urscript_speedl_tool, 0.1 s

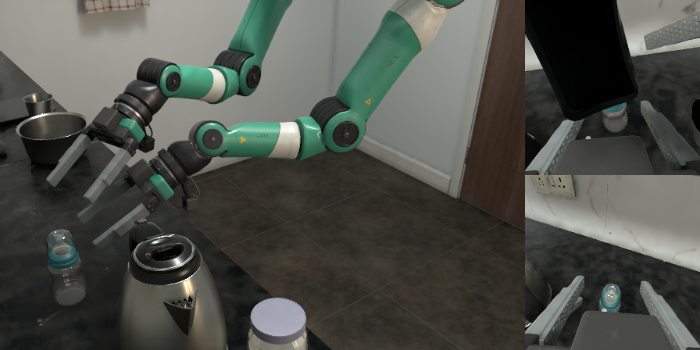R -298 445 774, -49 50 -72, -83 0 56, 80. L -275 522 771, -76 46 -46, -51 0 86, 80. Base. Camera 646, 0 48 88, 100 -1 0

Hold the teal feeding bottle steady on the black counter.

speedl(in_tool([-0.070, 0.000, 0.039, 0.00, 0.00, 0.00]), a=5) # right
rq_move(0) # right
speedl(in_tool([-0.071, 0.000, 0.037, 0.00, 0.00, 0.00]), a=5) # left
rq_move(0) # left
set_base([0.000, 0.000, 0.00])
